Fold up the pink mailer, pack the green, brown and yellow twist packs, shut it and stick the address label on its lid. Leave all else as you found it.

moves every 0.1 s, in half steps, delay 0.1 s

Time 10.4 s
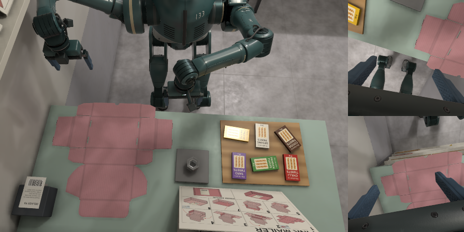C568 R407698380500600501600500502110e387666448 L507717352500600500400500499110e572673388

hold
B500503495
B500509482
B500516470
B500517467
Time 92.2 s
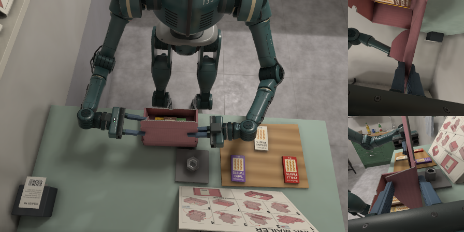C568 R472725333597521492494490401049e423730408 L511725327402520504493490401007e601724388

R506520544448500503500 L502514542448496503500
R506524544448500503500 L503520541446498502500
R506526541448498503500 L501524540448498503500
R506530538448498503500 L503528538448496503500
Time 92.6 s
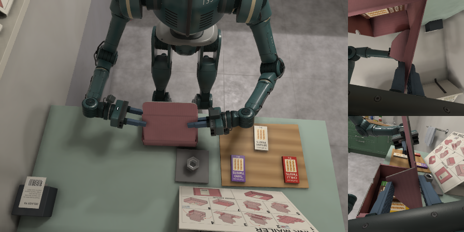C568 R473730342597519485495454412049e423737421 L511727336402518497494454412007e606729398

R504534534448500503500 L501532534448496503500
R504538531448500503500 L501536531448496503500
R487522526465500503500 L501530523459496503500
R457490520496500502500 L499518510480498504500
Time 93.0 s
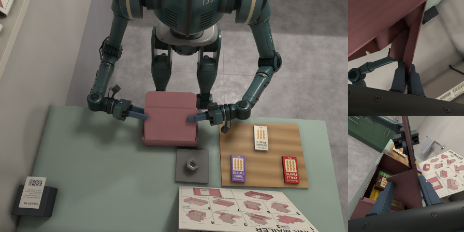C568 R473737349597514479496425434049e427742433 L512733344401514491495424435007e607735410

R450458513524504506460 L500508500496498502500
R475438509543510515460
R507432510550514519460 L500504500
R527432509550516519464
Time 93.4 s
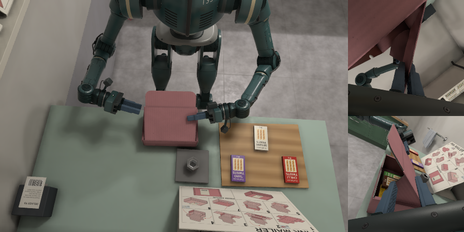C568 R466728352594526478498439421032e420738435 L512734344401513489496421439007e606736413

R546446512544512517500
R569466517534510513500e494486465
R586484520529508510500e514500467
R593490518526506508500
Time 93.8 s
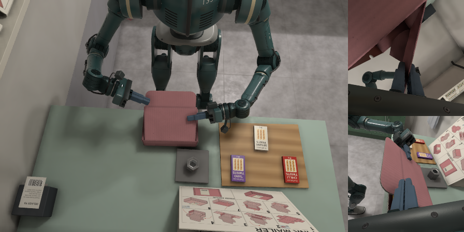C568 R478718355588543480497464407000e413733429 L512734344401513489496421439007e606736413

R571492514520506505500
R536496509
hold
hold
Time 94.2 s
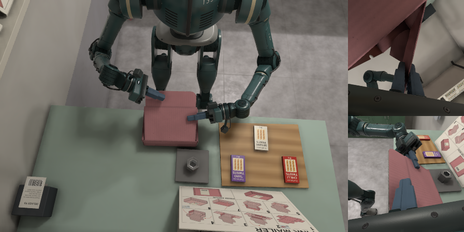C568 R489717358586548482495474404000e417733423 L512734344401513489496421439007e606736413

hold
R501510517508506497500
R501522534518514495500
R503536538522516494500
R503544532521516492500
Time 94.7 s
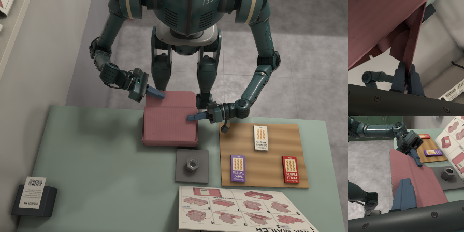C568 R489719361586548481489480403000e416734428 L512734345401513490495421439007e606736413

R502550521517522491500
R501554514512530490500
R500556503509534487500
R498556487507538487500
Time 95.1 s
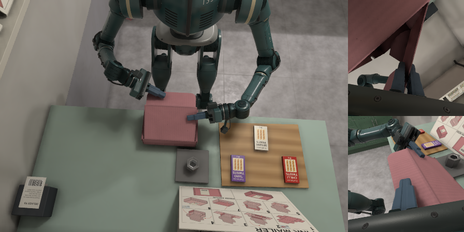C568 R490727365585544472472493404000e419738443 L512735345401514490495420440007e606736413

R498554473505536488500
R497548468505534491500
R496540475504522496500 L499502501497498503500
R498532487503510500500 L500508506490500505500
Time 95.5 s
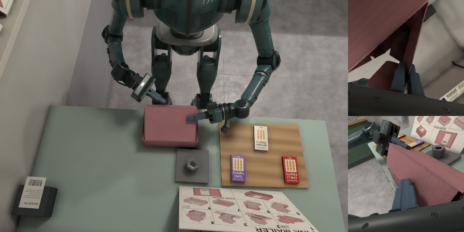C568 R490737361579537451448499415000e428742456 L512735344402514489496421439007e606736413

R498532496 L500514511485502505500
R500534503 L501516514482502505500
R500532506 L501518514480502504500
R500528506 L499518513480502504500
